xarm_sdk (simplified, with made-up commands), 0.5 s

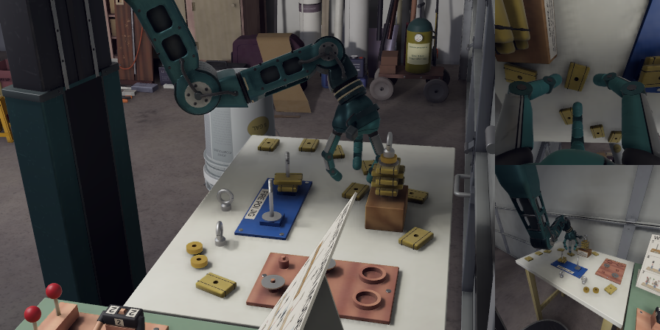R 450 203 52, 0 0 -100, -97 24 0, 58, tips 0 -37 153, 32 19 152, -33 19 153. Base. Camera 904 -974 647, -47 78 -42, 87 50 -5
arm.set_servo_cartesian([449.6, 203.1, 51.5, 179.7, 0.0, -104.0])
arm.set_gripper_position(335)
arm.move_thumb(0.0, -37.2, 153.0)
arm.move_index(32.4, 18.7, 152.5)
arm.move_middle(-32.7, 18.9, 152.7)
base.move(0.0, 0.0, 0.0)

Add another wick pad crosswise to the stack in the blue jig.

arm.set_servo_cartesian([449.5, 204.6, 42.5, 179.8, 0.2, -104.9])
arm.set_gripper_position(336)
arm.move_thumb(0.0, -37.3, 153.0)
arm.move_index(32.3, 19.1, 152.4)
arm.move_middle(-33.1, 18.5, 152.7)
